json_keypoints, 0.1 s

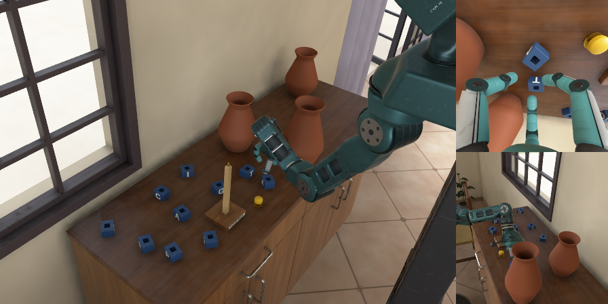R 489 -270 94, 26 -15 -95, 56 83 2, 46, tips 0 -37 151, 25 14 150, -25 14 150. Base. Camera -46 841 1094, 42 -67 -61, -82 -57 5
{"arm": {"points": [458.3, -252.5, 208.4, 470.7, -298.1, 93.2, 507.6, -242.9, 94.4], "thumb": [0.0, -37.3, 151.3], "index": [24.8, 14.3, 150.3], "middle": [-24.8, 14.3, 150.3]}, "base": [0.0, 0.0, 0.000]}

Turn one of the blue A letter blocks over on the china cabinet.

{"arm": {"points": [437.0, -237.2, 200.8, 455.8, -294.6, 91.1, 483.0, -228.6, 84.7], "thumb": [0.0, -37.3, 152.3], "index": [31.8, 18.3, 152.3], "middle": [-31.8, 18.3, 152.3]}}
